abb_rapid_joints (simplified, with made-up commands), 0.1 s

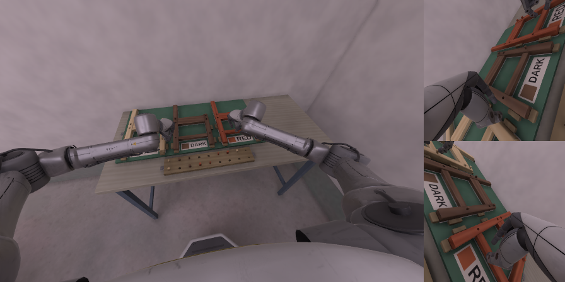R joints 35 48 -46 109 29 -65 31, 674 -238 72, 12 -14 -98, 91 42 5, 9, tips 16 32 134, 17 69 135, 7 47 80, -11 43 71. L joints 56 47 -75 109 27 -61 54, 667 122 73, 12 15 -98, -87 49 -4, 9, tips 16 -33 134, 17 -69 135, 7 -47 80, -11 -44 71. Torso joints 755. Base. Camera 132 -14 638, 63 -11 -77, -17 -98 0
T_ROB_R: MoveAbsJ [34.7,47.9,-45.8,108.7,29.2,-65.0,31.4], v10, fine, tool0;
T_ROB_R: g_MoveTo 9.5;
T_ROB_R: Set_thumb [15.6,32.4,134.1];
T_ROB_R: Set_index [16.5,69.1,135.3];
T_ROB_R: Set_middle [7.0,47.0,80.2];
T_ROB_R: Set_ring [-10.7,43.3,71.1];
T_ROB_L: MoveAbsJ [55.8,47.4,-75.4,108.8,27.2,-60.7,54.5], v10, fine, tool0;
T_ROB_L: g_MoveTo 9.5;
T_ROB_L: Set_thumb [15.6,-32.5,134.4];
T_ROB_L: Set_index [16.5,-69.5,135.5];
T_ROB_L: Set_middle [7.1,-46.9,80.1];
T_ROB_L: Set_ring [-11.0,-43.5,71.1];
Set_torso [755.2];
Set_base [0.0,0.0,0.0];

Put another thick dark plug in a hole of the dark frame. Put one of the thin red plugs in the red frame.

T_ROB_R: MoveAbsJ [33.6,47.6,-49.2,115.5,26.7,-66.7,29.0], v300, fine, tool0;
T_ROB_R: g_MoveTo 9.2;
T_ROB_R: Set_thumb [15.4,32.0,134.3];
T_ROB_R: Set_index [16.7,68.6,135.1];
T_ROB_R: Set_middle [7.0,47.0,80.3];
T_ROB_R: Set_ring [-10.7,43.2,70.8];
T_ROB_L: MoveAbsJ [54.4,48.4,-77.5,115.6,23.6,-62.2,52.2], v300, fine, tool0;
T_ROB_L: g_MoveTo 9.7;
T_ROB_L: Set_thumb [15.9,-32.6,134.4];
T_ROB_L: Set_index [16.5,-69.6,135.4];
T_ROB_L: Set_middle [7.0,-46.9,80.2];
Set_base [-0.1,0.0,0.0];
